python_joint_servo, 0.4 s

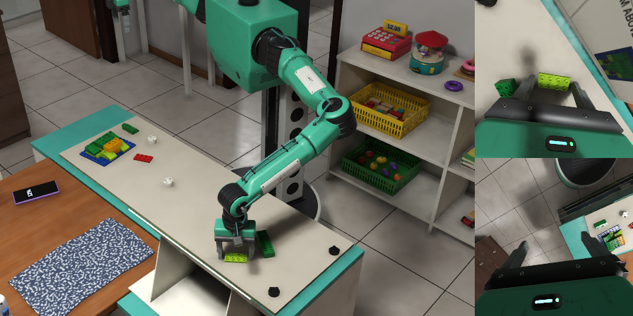R joints 110 77 -82 125 -69 110 -128, 403 -372 325, -1 0 -100, 0 100 0, 110. L joints 94 80 -115 80 94 -70 -126, 504 668 25, 0 0 -100, 82 -58 0, 77. Torso joints 565. Base. Camera 1081 1679 1224, -40 -70 -59, -86 51 -1
right.servo_j([1.912, 1.338, -1.428, 2.180, -1.212, 1.911, -2.232])
right.gripper.move(0.110)
left.servo_j([1.636, 1.403, -2.000, 1.402, 1.646, -1.217, -2.205])
left.gripper.move(0.077)
torso.move(0.565)
base.move(0.000, 0.000, 0.000)

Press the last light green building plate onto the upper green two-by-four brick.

left.servo_j([1.636, 1.402, -1.999, 1.401, 1.647, -1.217, -2.206])
left.gripper.move(0.037)
